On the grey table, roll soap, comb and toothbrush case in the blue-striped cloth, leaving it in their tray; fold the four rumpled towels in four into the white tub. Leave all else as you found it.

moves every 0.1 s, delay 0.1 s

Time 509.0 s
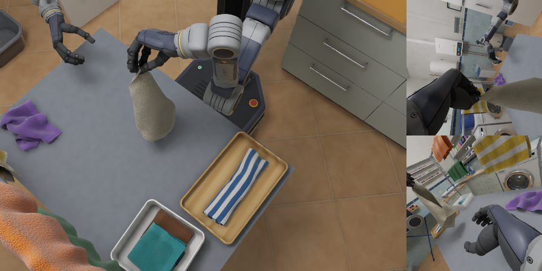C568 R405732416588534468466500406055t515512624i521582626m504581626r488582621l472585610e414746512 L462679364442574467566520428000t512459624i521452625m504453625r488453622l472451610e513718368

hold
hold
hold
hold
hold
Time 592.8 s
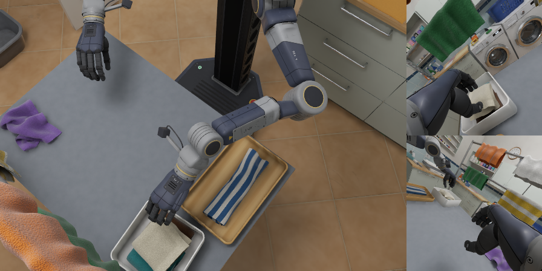C568 R423730393509586449491450414050t515514624i521580625m504579626r487580622l472582609e395716515 L469735294482595476558530575035t515478624i521428626m504428626r487427621l472425609e565709359

L489485512502500498500
L494492507
hold
hold
hold
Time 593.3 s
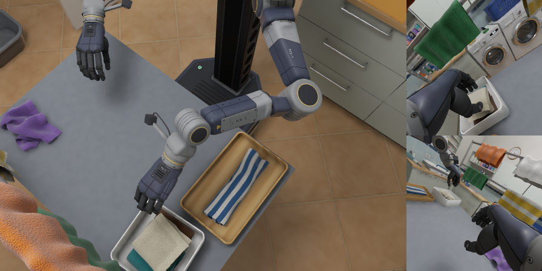C568 R423730393509586449491450414050t515514624i521580625m504579626r487580622l472582609e395716515 L464729299485597479559526576035t515478624i521428626m504428626r487427621l472425609e560705357

hold
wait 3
R494501503500502501500t500505500i500495500m500495500r500495500l500494500 L496501508500502501500r500501500l500501500e500500500
R487503506499503501500 L490502516499504502500e499502500
R481505509498505501500t500505500i500495500m500494500r500495500l500494500 L484503524497506503500e498507501
R476506510498506501500t500504500i500495500m500496500r500496500 L480505530497508503500e498511502
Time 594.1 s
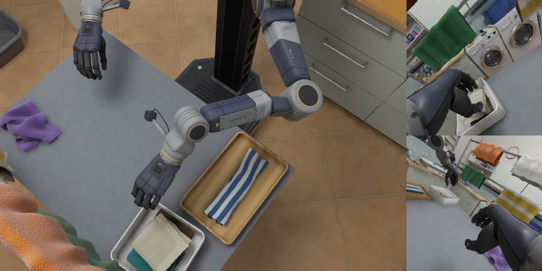C568 R419731395506585448489449415042t515518624i521575625m504575626r487576622l472576609e396716517 L461730303482596479562528574035t515478624i521428626m504428626r487428621l472426609e561705357

R473507511498507502500t500504499i500497499m500498499 L478505533497508504500e496512502
R471508511498508502500t501515497i500492499m500496499 L476506534497509504500e494513502
R471508511498508502500t500503500i500498500m500499500 L476506535496509504500e493512502
R471509512498508501500t500509498i500494499m500496499 L476506535496509504500e492512502
R471508512498507502500t499493501i500503500m500501500 L477506535497509504500e491512502
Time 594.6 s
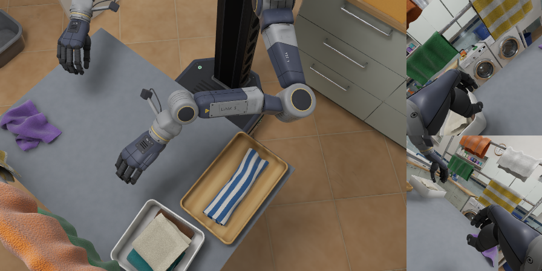C568 R403735400496583445479445419027t516528623i521568625m504570625r487572622l472574609e402721526 L448733321471593476570537560035t515478624i521428626m504428626r487428621l472426609e559712358

R471508511498507502500 L477506535497509504500e489514503
R472509510498508502500i500504501m500502501 L476507535497509505500e488513503
R472510509498508502500t500497501i500502501 L476508534496509505500e487515504
R473512506498507503500 L476510532497509505500e485518506
R473515504497506503500 L476512531497508505500e485518507
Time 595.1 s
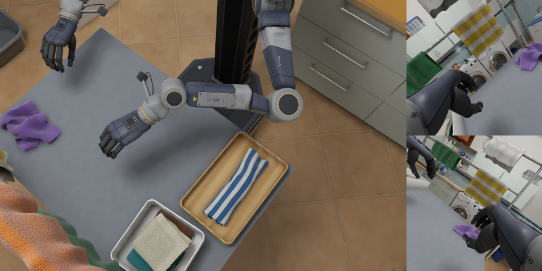C568 R387740405485581443470441425034t515522624i521571625m504571625r487572622l472574609e408726531 L434738340460588476576547545035t515478624i521428626m504428626r487428621l472426609e553719360

R474519501497506503500 L475515530497507506500
R475520500497506504500 L475516530497507507500
R476520499497506504500 L475517529497508507500
R476520498497506504500 L475516528498508506500
R478519498497506504500 L477515526498507506500
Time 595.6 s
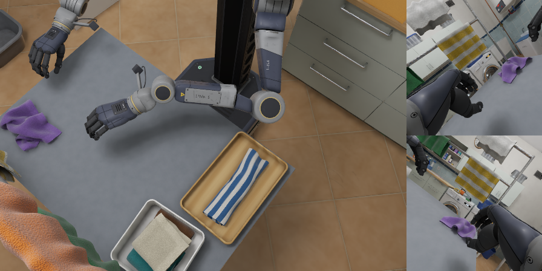C568 R372751405474576441466435432035t515522624i521572626m504571625r487572622l472574609e414735529 L419746356447582478576557531035t515478624i521428626m504428626r487428621l472426609e544731365

R481517499497505504500 L480514523498505506500
R485513499498504503500 L485511519498504504500e489513511
R489509500499503502500 L489507514498504503500
R494504500499502502500 L495503507
L499501502
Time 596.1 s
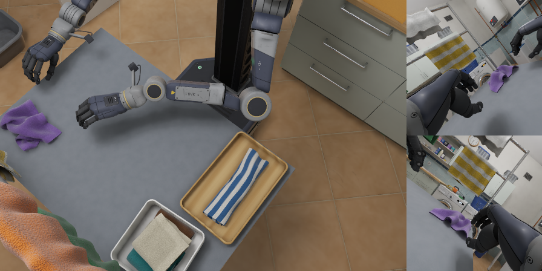C568 R362758404466572440464431437035t515522625i521572626m504571625r487572622l472574609e418744524 L409752366439577480574564522035t515478624i521428626m504428626r487428621l472426609e537740372

hold
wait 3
R502499500
R503499499 L502499500
hold
hold
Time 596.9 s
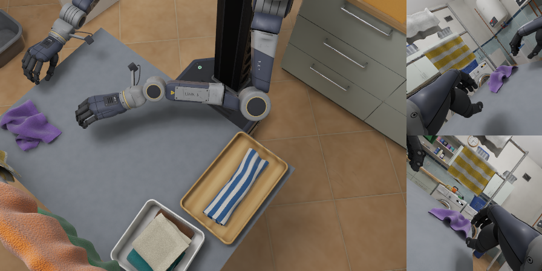C568 R362758404465572440465430438035t515522625i521572626m504571625r487572622l472574609e419745523 L409752366439577480574564522035t515478624i521428626m504428626r487428621l472426609e537740372

L501499500
hold
R499501499498501497500t500504500i500498500m500499500r500498500l500498500
R495505497494504493500t501510498i500495499m500497499
R493508495492506490500t500504499i500497499m500498499
R493509494491507490500t500498500i501500500m500499500
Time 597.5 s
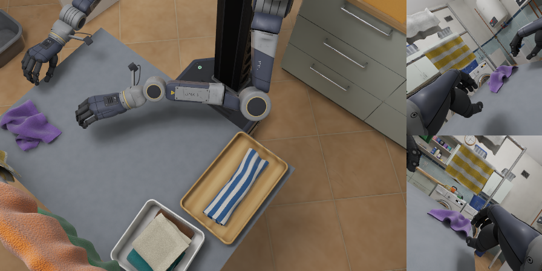C568 R361759403467571438459430441029t515526624i521569625m504570625r487571622l472573609e420747521 L409752366439577480574564522035t515478624i521428626m504428626r487428621l472426609e537740372

R493508494491507490500i500502501
R493508495491507489500
R492508495491507489500
R493509495491507490500
R493509494491507490500
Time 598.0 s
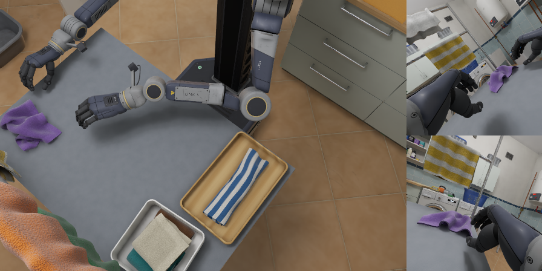C568 R357764399473566430438432459030t515524624i521570626m504569625r487570622l472572609e428756512 L409752366439577480574564522035t515478624i521428626m504428626r487428621l472426609e537740372

R492509494491507489500
R492508493492506491500
R492506492494505494500
R492504491497503497500
R492502490499501499500
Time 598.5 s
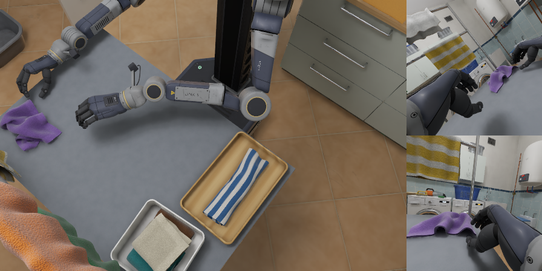C568 R352769395476560424424440477030t515524624i521570626m504569625r487570622l472572609e433760501 L409752366439577480574564522035t515478624i521428626m504428626r487428621l472426609e537740372

R491500491
R493500492
R494499492
R495499493
R495499493
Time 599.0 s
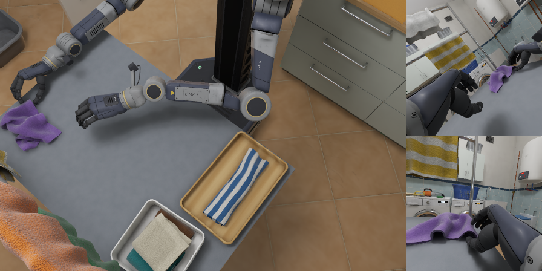C568 R348770390476560423423441478030t515524624i521570626m504569625r487570622l472572609e429759495 L409752366439577480574564522035t515478624i521428626m504428626r487428621l472426609e537740372

R495499493
R496499494
hold
hold
hold
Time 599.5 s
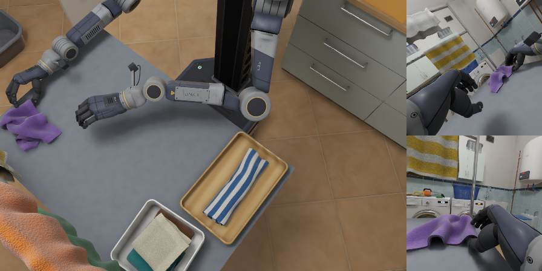C568 R345770386476560423423440478030t515524624i521570626m504569625r487570622l472572609e426757492 L409752366439577480574564522035t515478624i521428626m504428626r487428621l472426609e537740372

hold
hold
R501500501
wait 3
R501496501t500504500i500493499m500495500r500494500l500495500
R500494501
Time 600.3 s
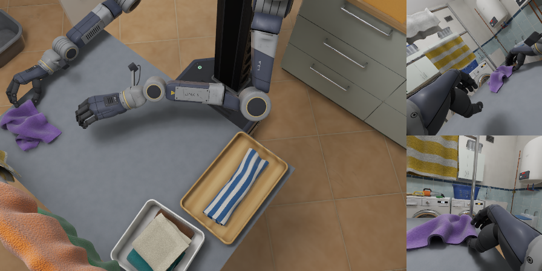C568 R345770386476560423423440478030t515524624i521570626m504569625r487570622l472572609e426757492 L409752366439577480574564522035t515478624i521428626m504428626r487428621l472426609e537740372

R500494502t500504500i500494500m500495500r500494500l500495500
R500494503t500504500i500496500m500495500r500494500l500495500
R501495503i500496500m500495500r500494500l501495500
R501495503t500503500i500495500m500495500r500494500l501495500
R501496503t500504500i500495500m500495500r500494500l500495500
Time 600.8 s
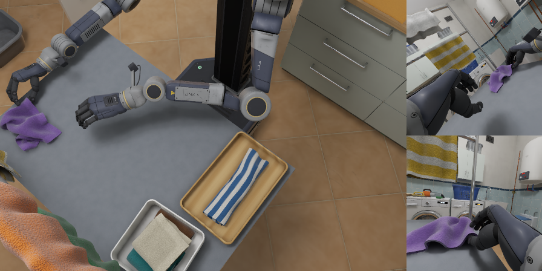C568 R345768387476560423423440478016t515530624i521561625m504561625r487560622l472564609e426757493 L409752366439577480574564522035t515478624i521428626m504428626r487428621l472426609e537740372

R501496503i500495500m500495500r500494500l500496500
R502497502t500504500i500495500m500495500r500494500l500495500
Rt500504500i500495500m500495500r500494499l500495500
R501499501t500504500i500494500m500495500r500494499l500495500
Rt500505500i500494499m500495500l500495500
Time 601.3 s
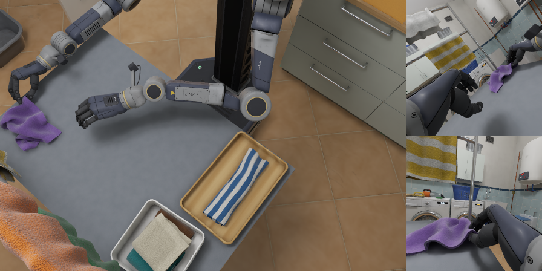C568 R345767388476560423423440478003t515535624i521554626m504553625r487551622l472556609e426757494 L409752366439577480574564522035t515478624i521428626m504428626r487428621l472426609e537740372

Rt500506500i500494499m500494500l500495500
Rt499507499l500495500
Rt501516495i499490497m500494497
Rt503530487i498483492m501491494
Rt504540480i497478489m502488493
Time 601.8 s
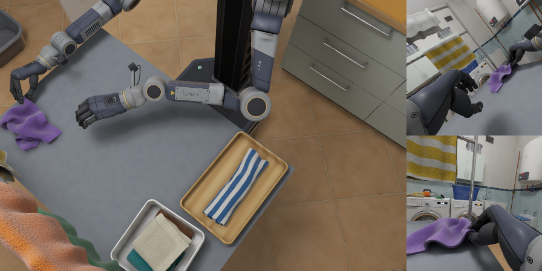C568 R345767388476560423423440478000t516535626i521551626m503549627r487547621l472549609e426757494 L409752366439577480574564522035t515478624i521428626m504428626r487428621l472426609e537740372

hold
Rt504537481
Rm503490494
R502496501501499500500 L498500503501499501500t500499500i500502500m500501500r500501500
R502492501503497500500 L491502507503496503500t500493499i500505499m500503499
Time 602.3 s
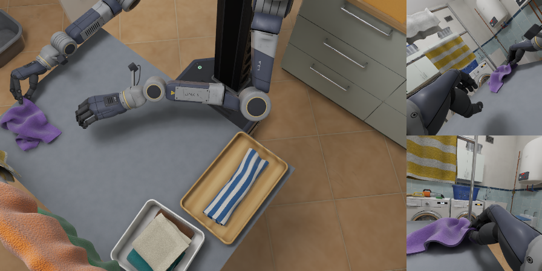C568 R345767388476560423423441478000t516539625i522551626m503548626r487547621l472548609e426757494 L409752366439577480573564523035t515478624i521428626m504428626r487428621l472426609e537740372

R502488501505496500500 L486505511505494505500t500498500i500502500m500501500
R502487501505496500500i496477489 L484506512505493505500t499500500i500499500
R503486501506495501500 L484507511505493505500
R503483501507494501500 L484507511506492506500
R504480501507494500500t503536481m501489494 L484508511507491507500
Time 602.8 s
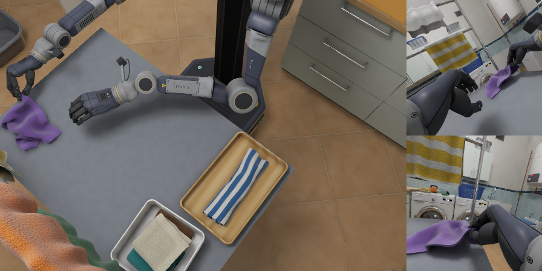C568 R346761389481567428425443466000t517539625i522551626m504548626r487547621l472548609e420753498 L400755371435573480565567537031t515476624i521430625m504430626r487429621l472426609e529750384

R506478501508494500500e476477511 L484508511507491507500
R507476502509493500500 L485509510507491508500
R506475502509493500500 L486509509507490508500
R507476501508494500500 L487509509506490508500
R507477501508494500500 L487507508506491507500
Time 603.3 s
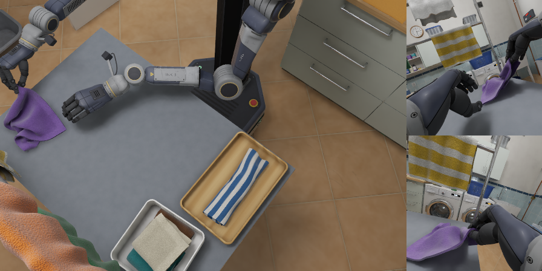C568 R349749390489577437431449449000t517539625i522551626m502547626r487547621l472548609e407740504 L391760376429567478547568556031t515476624i521430625m504429626r487429621l472426609e519755400

R506482501506495500500 L490505506505494506500
R504490500503497500500 L496501503
R503497500501499500500 L500499500500499501500
hold
hold
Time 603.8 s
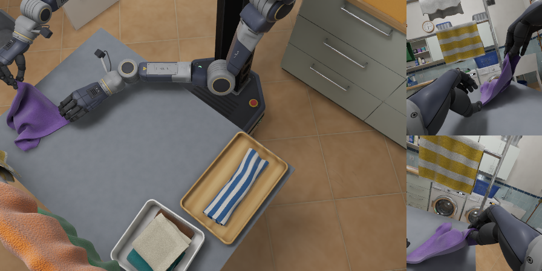C568 R350744390493582443434453442000t517539625i522551626m502547625r487547621l472548609e402733505 L387762378427564476538568563031t515476624i521430625m504429626r487429621l472426609e513754404

hold
hold
R500498500
R500498499
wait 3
L497505503503497502500
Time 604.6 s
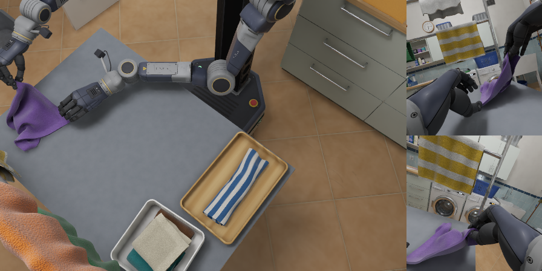C568 R350743390493582443434453442000t517539625i522551626m502547625r487547621l472548609e401733505 L387762378427564476538568563031t515476624i521430625m504429626r487429621l472426609e513754404

L492511505506494504500
L490513505507493505500
L490512503507493505500
L491509499505495503500
L492505495
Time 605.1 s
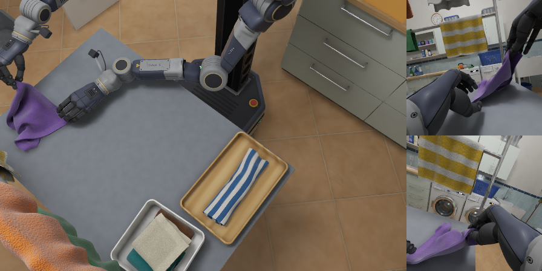C568 R350743390493582443434453442000t517539625i522551626m502547626r487547621l472548609e401733505 L382767380425561475527564572031t515476624i521430625m504429626r487429621l472426609e507751407

L493502492501499501500
L493500492
L494500492
L495500492
L495499492
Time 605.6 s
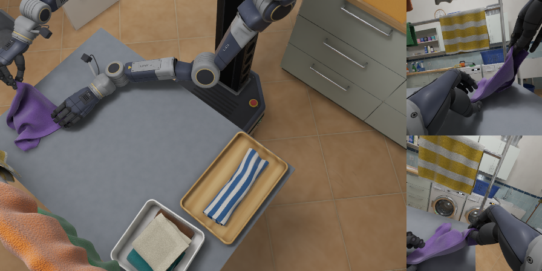C568 R350743390493582443434453442000t517539625i522551626m502547626r487547621l472548609e401733505 L377769376424560474525562574031t515476624i521430625m504429626r487429621l472426609e501747406

L496499493
L498499495
hold
hold
hold
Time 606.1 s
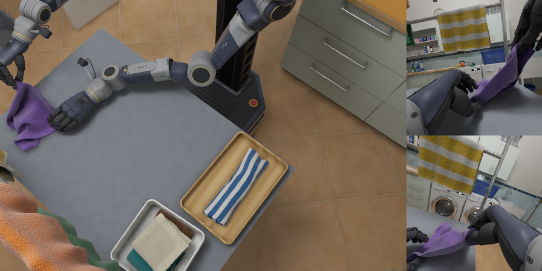C568 R350743390493582443434453442000t517539625i522551626m502547626r487547621l472548609e401733505 L375770373425560474525562574031t515476624i521430625m504429626r487429621l472426609e498744406

hold
L502498502t500497501i500504500m500505500r500504500l500505500
Li500505500m500506500r500505500
L502498502t500496500i500505500m500506500r500505500l501505500
L502498503t500494500i500505500m500506500r500505500l501505500
L502498503t500494500i500505500m500506500r500505500l500505500
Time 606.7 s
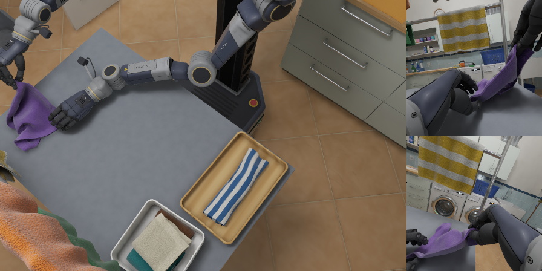C568 R350743390493582443434453442000t517539625i522551626m502547626r487547621l472548609e401733505 L375769373425560474525562574022t515473625i521435625m504436626r487434621l472432609e498744406

L501498502t500495500i500505500m500506500r500505500l500505500
L501498502t500495500i500505500m500506500r500505500l500505500
L502497502t500495500i500505500m500506500r500505500l500505500
L502498502t500494500i500506500m500506500r500505500l500505500
Lt500494500i500506500m500506500r500505500l500505500
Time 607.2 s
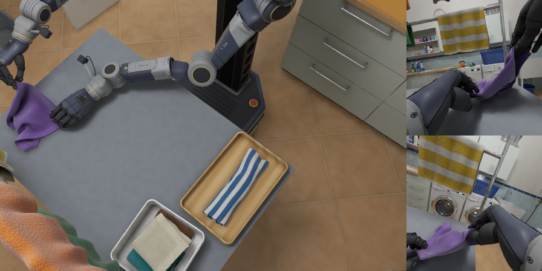C568 R350743390493582443434453442000t517539625i522551626m502547626r487547621l472548609e401733505 L375769375425560474525562574005t515464625i521443626m504445626r487442622l472440609e498745406

Lt500494500i500506500m500506500r500505500l500505500
Lt500492499i500507499m500507499r500505500l500505500
Lt500494498m500504498r500506500l500506500
Lt502480493i499510496m501508496r500505500l500505500
Lt503467486i498517493m501511494
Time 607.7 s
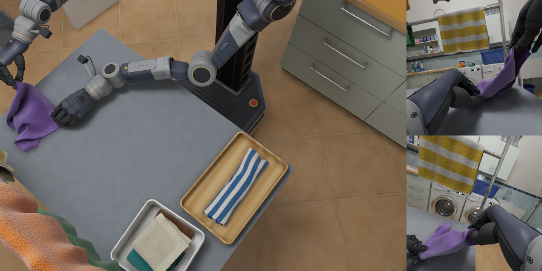C568 R350743390493582443434453442000t517539625i522551626m502547626r487547621l472548609e401733505 L375769375425560474525562574001t515464626i522448626m503449627r487451622l472449609e498745406

Lt505459479i497521490m502514492
Li499522490
Lm504513493
hold
hold
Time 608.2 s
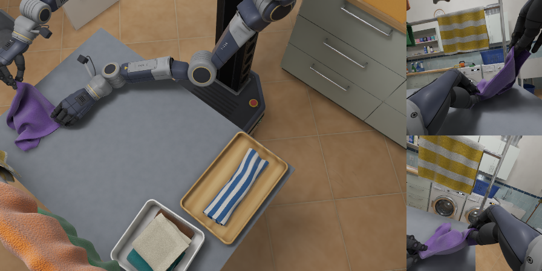C568 R350743390493582443434453442000t517539625i522551626m502547626r487547621l472548609e401733505 L375769375425560474525562574000t516461625i521447626m502452626r487453622l472451609e498745406

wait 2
R502496501 L504493499500502499500
R502493502501499500500 L507487497499505497500
R502491503 L510483495499506496500
R503491503502499501500 L510481495500507496500
R502490503 L510479496500508497500e513503487
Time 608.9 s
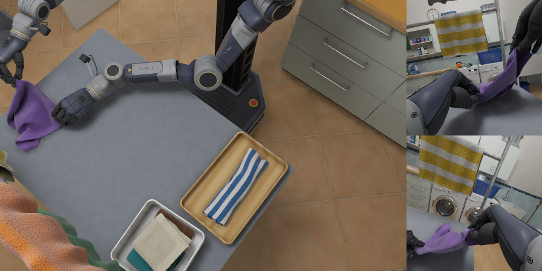C568 R350741391493582444434454440000t517539625i522551626m502547626r487547621l472548609e401731506 L378763374426564479533561572000t516461625i521447626m502452626r487453622l472451609e503747404

R502489503501499500500 L510479496499508497500
R503490502501498500500 L511480495499507496500
R504490502501498500500 L511480495499507496500
R505489502502499500500 L511480496499506496500
R507488502502499500500 L512479496499506496500
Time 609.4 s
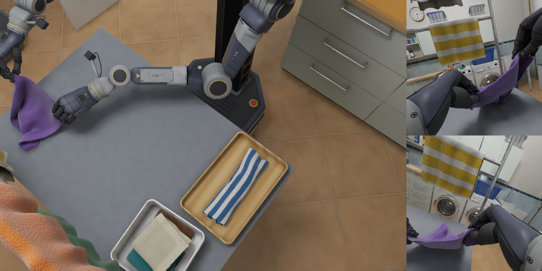C568 R351736392494584446436455438000t517539625i522551626m502547625r487547621l472548609e399728507 L383753371428569488546560566000t516461625i521448626m502452626r487453622l472451609e509748397

R510486501502499500500 L514477496499506496500
R512484501502499500500e494489501 L516474496499506496500
R515482500502499500500 L518473496499506495500
R518481500502499499500 L519473496499505495500
R519481499502499499500 L519473497499505495500e509485478
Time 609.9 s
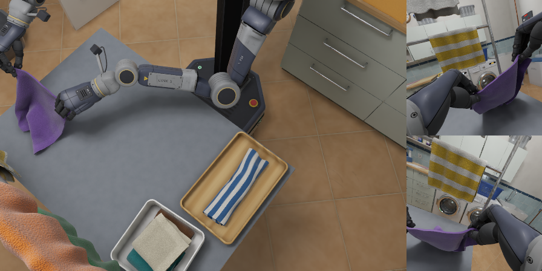C568 R357728393495586449437458435000t517539625i522551626m502547625r487547621l472548609e397723507 L391740369433574494558557559000t516461625i521448626m502452626r487453622l472451609e515745386

R519481499503499500500 L520474498499505495500e508483478
R519481499503499500500 L520473497499505495500
R519481499502499499500 L519473496499505495500
R519481499502499499500 L519473496499505495500
R519481500502499499500 L519474497499504495500
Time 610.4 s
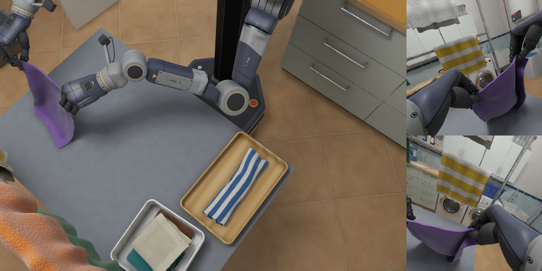C568 R366718392497588452438461432000t517539625i522551626m502547625r487547621l472548609e394718506 L401726368440580498568552552000t516461625i521448626m502452626r487453622l472451609e519737376

R517483500502499499500 L517476497500504496500
R514486500 L514480498500504497500
R509492499501500500500e497491497 L509489499500502498500
hold
hold
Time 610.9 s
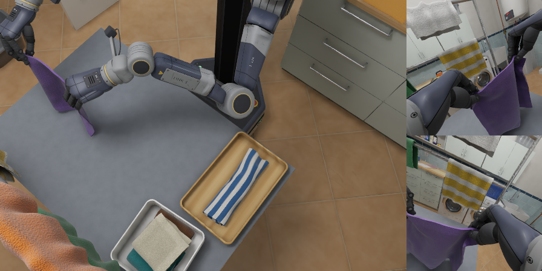C568 R373712392498589455438464431000t517539625i522551626m502547625r487547621l472548609e392712504 L408717367445583501573548548000t516461625i521448626m502452626r487453622l472451609e522730370

hold
Rt503536481
hold
hold
hold
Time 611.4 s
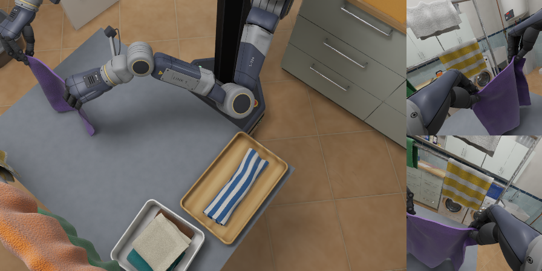C568 R373712392499589455438464431000t517539625i522551626m502547625r487547621l472548609e392712504 L408717367445583501573548548000t516461625i521448626m502452626r487453622l472451609e522730370

hold
hold
hold
hold
hold
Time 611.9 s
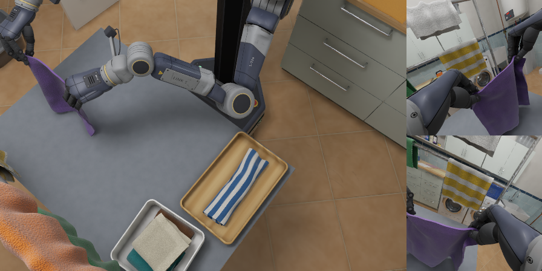C568 R373712392499589455438464431000t517539625i522551626m502547625r487547621l472548609e392712504 L408717367445583501573548548000t516461625i521448626m502452626r487453622l472451609e522730370

hold
hold
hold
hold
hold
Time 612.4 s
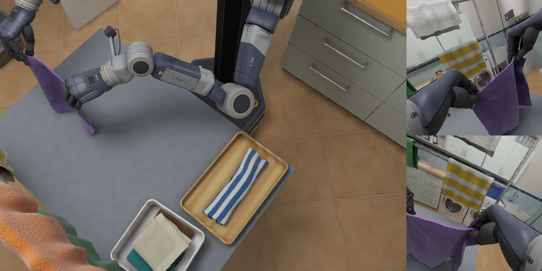C568 R373712392499589455438464431000t517539625i522551626m502547625r487547621l472548609e392712504 L408717367445583501573548548000t516461625i521448626m502452626r487453622l472451609e522730370

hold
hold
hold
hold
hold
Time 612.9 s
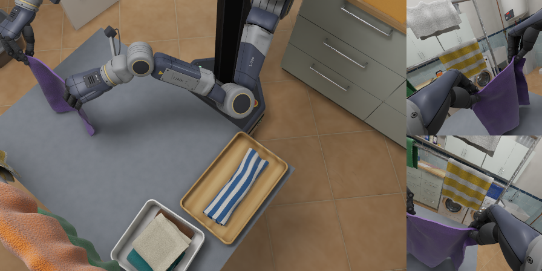C568 R373712392499589455438464431000t517539625i522551626m502547625r487547621l472548609e392712504 L408717367445583501573548548000t516461625i521448626m502452626r487453622l472451609e522730370

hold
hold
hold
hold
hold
